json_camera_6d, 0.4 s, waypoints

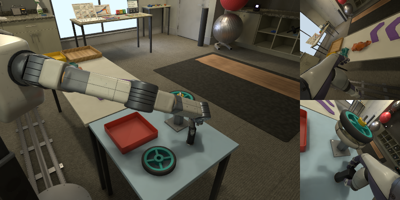R 220 158 1006, 1 84 54, 15 -53 83, 32, tips 15 23 124, 24 69 125, 6 71 125, -10 43 56, -22 42 51. L -867 -319 1194, 0 84 54, -40 49 -77, 96, tips 15 12 123, 21 -106 124, 4 -106 125, -13 -107 122, -28 -104 102. Base. Camera 765, 0 -84 -54
{"right": {"position": [0.220, 0.158, 1.006], "rotation": [-0.989, -0.074, 0.130, 0.149, -0.530, 0.835], "gripper": 0.032, "thumb": [0.015, 0.023, 0.124], "index": [0.024, 0.069, 0.125], "middle": [0.006, 0.071, 0.125], "ring": [-0.010, 0.043, 0.056], "little": [-0.022, 0.042, 0.051]}, "left": {"position": [-0.867, -0.319, 1.194], "rotation": [0.916, 0.214, -0.341, -0.402, 0.492, -0.773], "gripper": 0.096, "thumb": [0.015, 0.012, 0.123], "index": [0.021, -0.106, 0.124], "middle": [0.004, -0.106, 0.125], "ring": [-0.013, -0.107, 0.122], "little": [-0.028, -0.104, 0.102]}, "base": [0.000, 0.000, 0.000]}

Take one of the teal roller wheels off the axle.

{"right": {"position": [0.220, 0.115, 0.979], "rotation": [-0.988, -0.076, 0.133, 0.154, -0.530, 0.834], "gripper": 0.052, "thumb": [0.015, 0.013, 0.124], "index": [0.024, 0.080, 0.126], "middle": [0.006, 0.080, 0.126], "ring": [-0.010, 0.041, 0.064], "little": [-0.022, 0.040, 0.055]}, "left": {"position": [-0.866, -0.319, 1.194], "rotation": [0.916, 0.214, -0.340, -0.402, 0.491, -0.773], "gripper": 0.096, "thumb": [0.015, 0.012, 0.123], "index": [0.021, -0.106, 0.124], "middle": [0.004, -0.106, 0.125], "ring": [-0.013, -0.107, 0.122], "little": [-0.028, -0.104, 0.102]}, "base": [0.000, 0.000, 0.000]}
